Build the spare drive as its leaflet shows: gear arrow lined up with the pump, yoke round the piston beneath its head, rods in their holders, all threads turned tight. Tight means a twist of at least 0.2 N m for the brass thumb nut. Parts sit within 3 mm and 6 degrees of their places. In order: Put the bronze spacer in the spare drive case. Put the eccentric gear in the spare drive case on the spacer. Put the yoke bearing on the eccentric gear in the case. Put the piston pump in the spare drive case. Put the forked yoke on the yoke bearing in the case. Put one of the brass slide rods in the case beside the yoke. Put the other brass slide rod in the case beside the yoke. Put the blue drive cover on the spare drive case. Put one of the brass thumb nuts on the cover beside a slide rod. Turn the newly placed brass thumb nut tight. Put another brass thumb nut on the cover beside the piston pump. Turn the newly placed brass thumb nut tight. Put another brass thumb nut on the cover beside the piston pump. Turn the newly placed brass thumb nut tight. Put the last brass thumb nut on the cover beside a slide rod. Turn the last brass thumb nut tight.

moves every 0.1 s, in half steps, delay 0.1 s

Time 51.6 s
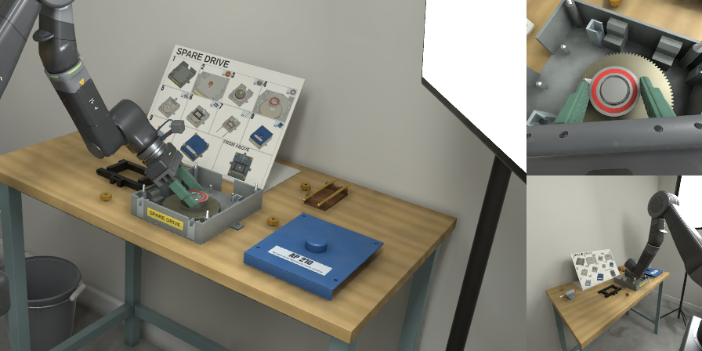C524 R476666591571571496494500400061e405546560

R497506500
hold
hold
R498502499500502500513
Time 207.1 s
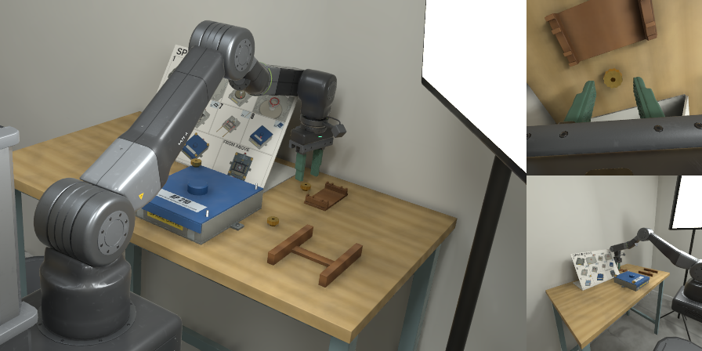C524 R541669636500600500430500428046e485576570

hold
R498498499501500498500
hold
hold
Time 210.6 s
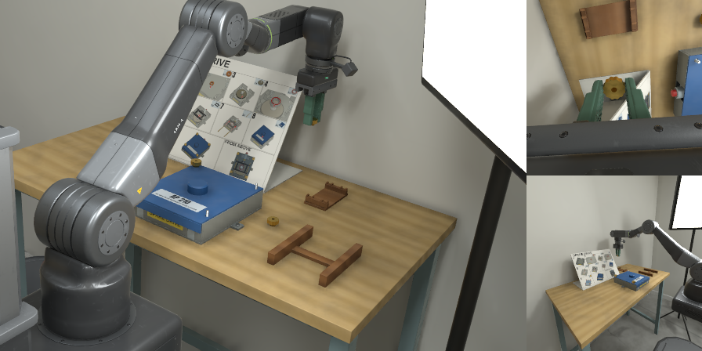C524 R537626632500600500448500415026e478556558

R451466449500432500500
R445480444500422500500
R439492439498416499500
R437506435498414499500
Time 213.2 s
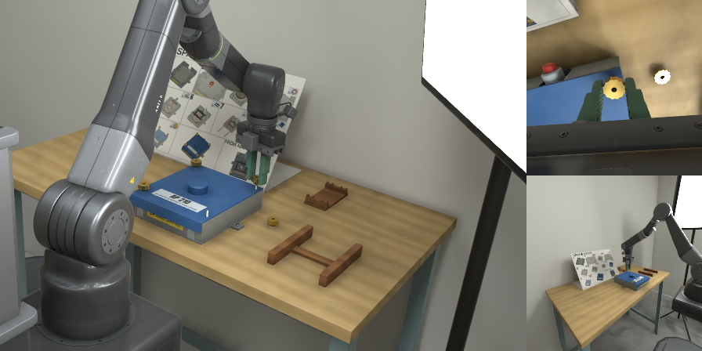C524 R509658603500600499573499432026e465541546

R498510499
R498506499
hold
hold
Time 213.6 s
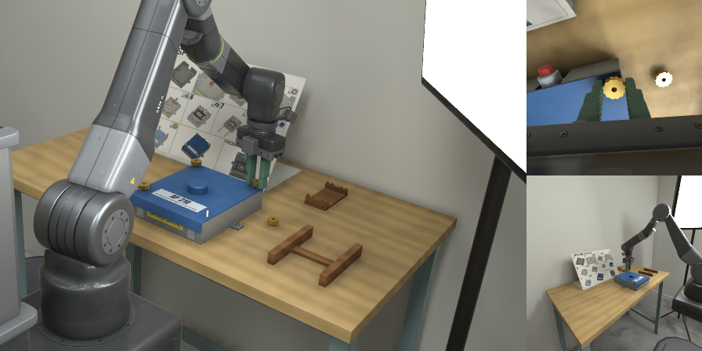C524 R509660603500600499573499432026e465542547

R498500499500548500500
R498500499500594500500
R498500499500608500500
R498500499500610500500
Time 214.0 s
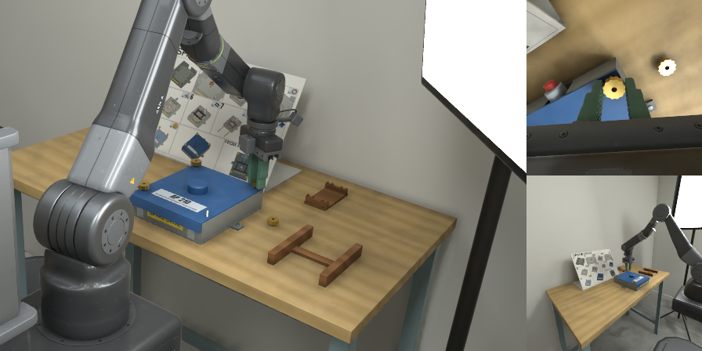C524 R509660603500600499536499407026e465542547

R498500499500610500500
R498500499500610500500
R498500499500610500500
R498500499500610500500
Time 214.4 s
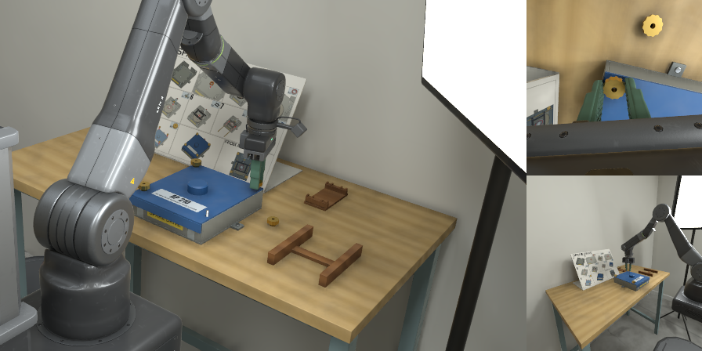C524 R509660603500600500455500411026e466542547

R500500497500610500500
R500500497500610500500
R500500497498610499500
R497500497498610499500
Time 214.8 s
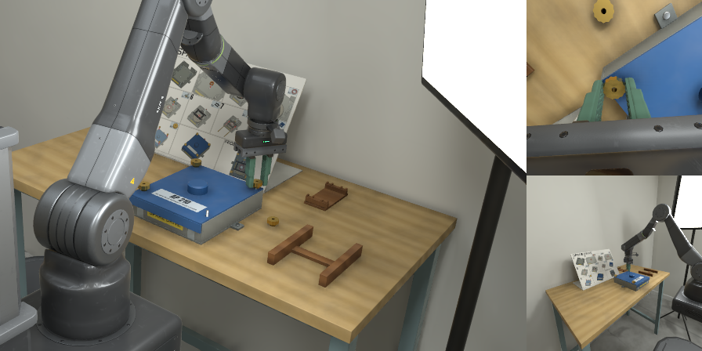C524 R509660603500600500404500474026e466542547

R497500497500610500500
R497500497500610500500
R497500497500610500500
R497500497500610500500
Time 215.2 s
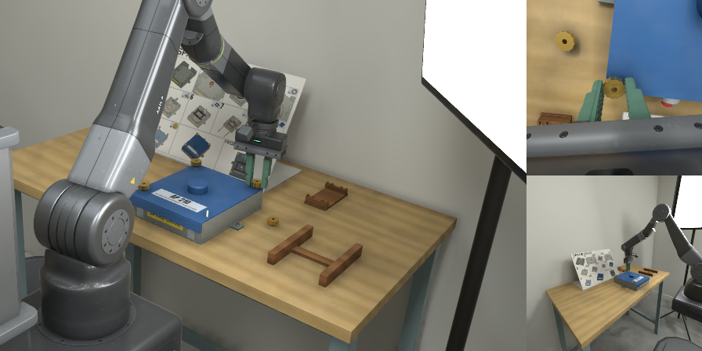C524 R509660603500600500416500554026e466542547

R497500497500610500500
R497500497500610500500
R497500497498610499500
R497500497498610499500
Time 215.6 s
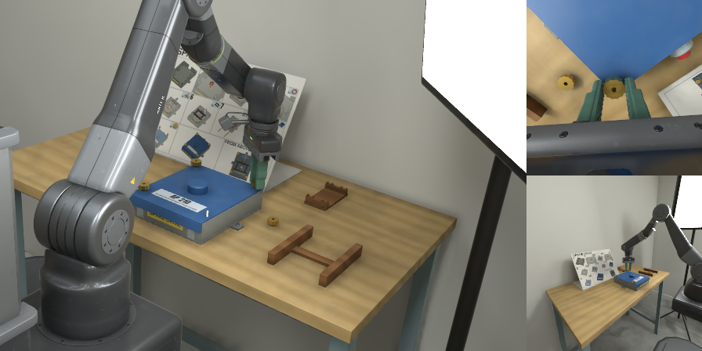C524 R509660603500600500484500599026e466542547

R497500497500610500500
R497500497500610500500
R496500499500610500500
R496500499500610500500
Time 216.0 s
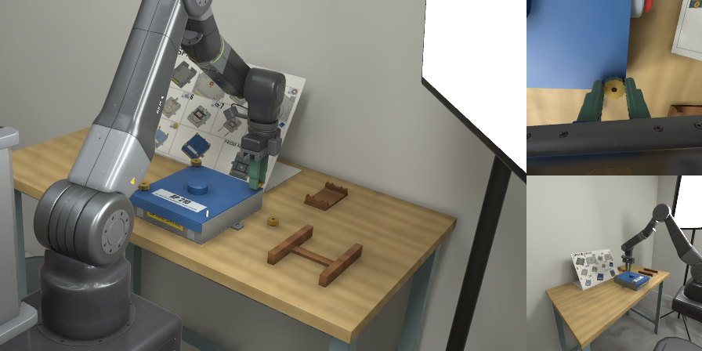C524 R509660603500600500562500578026e466542547

R496500499500610500500
R497502500500602500500
R497500500500564500500
hold
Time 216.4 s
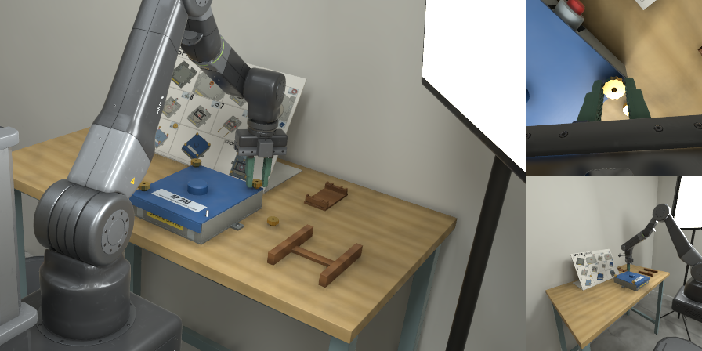C524 R509660603500600499599500513026e466542547

hold
R497500500500500500500
hold
R498498499
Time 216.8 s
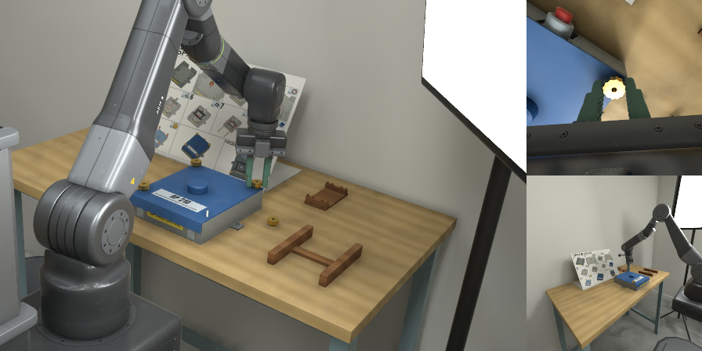C524 R509660603500600499600500508026e466542547

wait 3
R498498499500500500510
R498498499500500500508
hold
hold
R498500499500496500500
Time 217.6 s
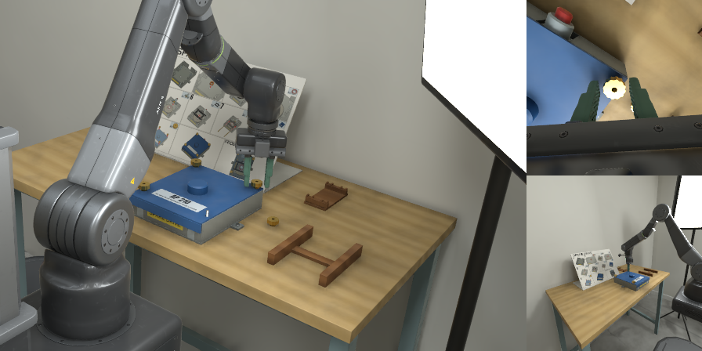C524 R509660603500600499600500508036e466542547

R498500499500464500500
R498500499500424500500
R498500499500404500500
R498500499502398501500
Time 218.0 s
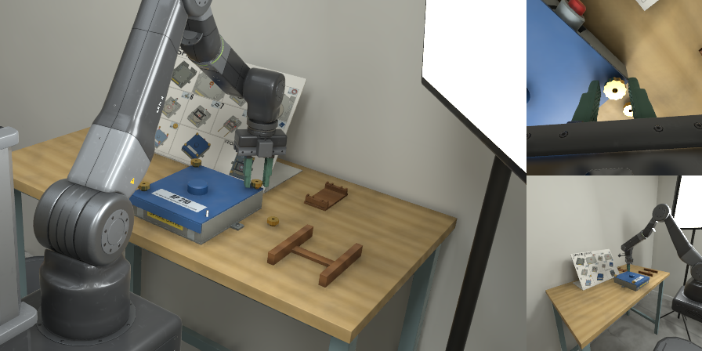C524 R509660603500600499589500545034e465542547

R500498497502398501500
R500498497500398500500
R498498499500398500500
R500498500500398500500
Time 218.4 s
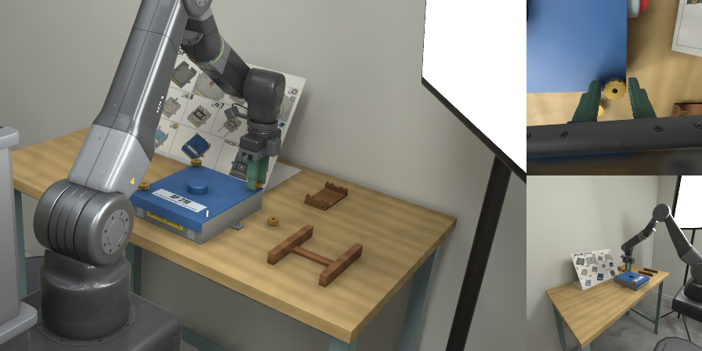C524 R509660603500600500532500595034e465542547

R501498498500398500500
R500500497500398500500
R498500499500398500500
R498498499500398500500
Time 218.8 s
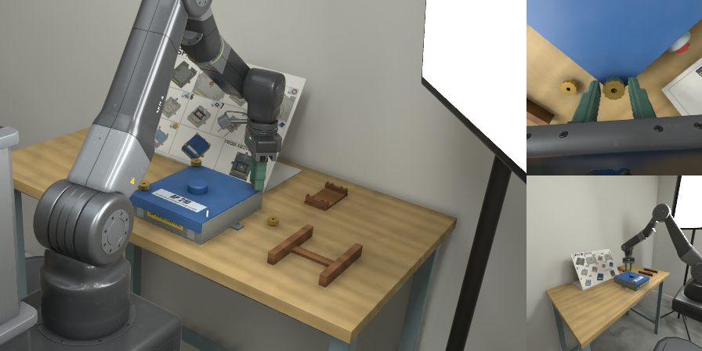C524 R509660603500600500456500590034e466542547

R498498499500396500500
R500498497500396500500
R500498497500398500500
R500498497500398500500
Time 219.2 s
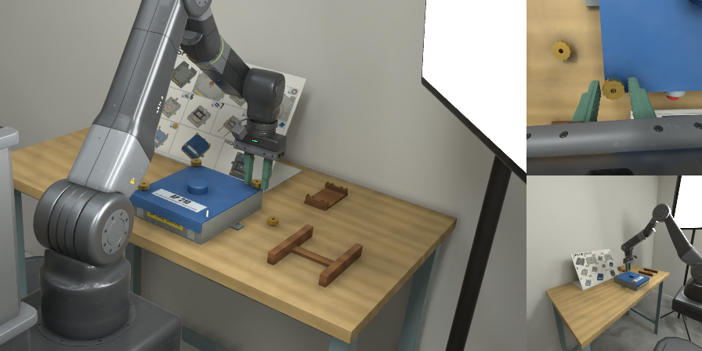C524 R509660603500600500405500533034e466542547

R498498499500398500500
R498498499500398500500
R498498499500398500500
R498498499500398500500
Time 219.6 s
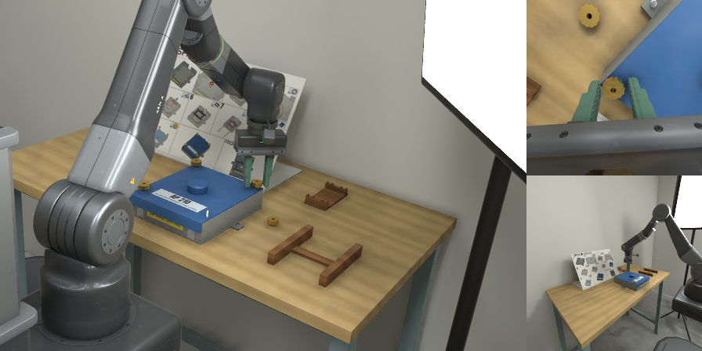C524 R509660603500600500410500457034e465542547

R500498497500398500500
R501498498500398500500
R500498500500398500500
R498500499500398500500
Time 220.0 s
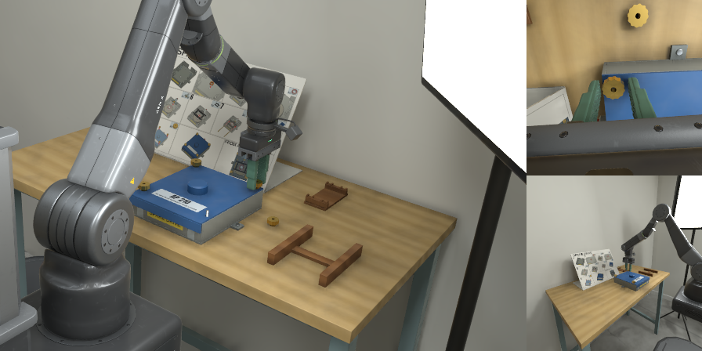C524 R509660603500600499466499406034e465542547

R498500499500398500500
R500498497502398501500
R500498497502398501500
R500498497500400500500
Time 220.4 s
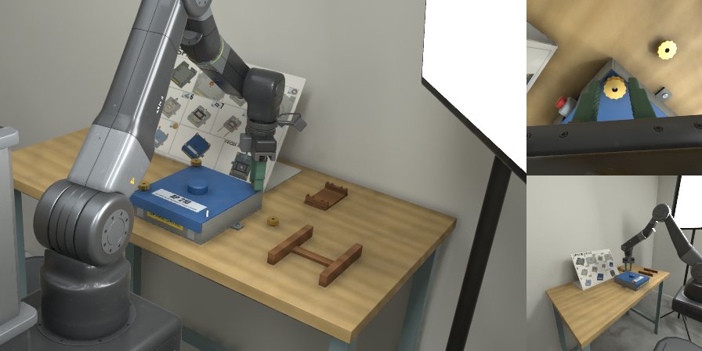C524 R509660603500600500542500409034e466542547

R498498499500432500500
R498498499500474500500
hold
R498498499500500500466
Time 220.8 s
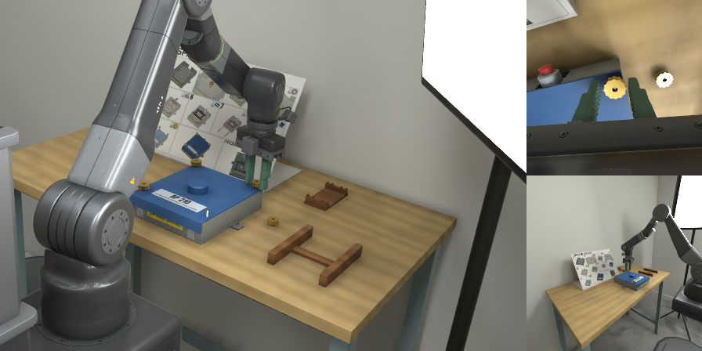C524 R509660603500600499574500433034e465542547

hold
hold
hold
R500500500500504500500
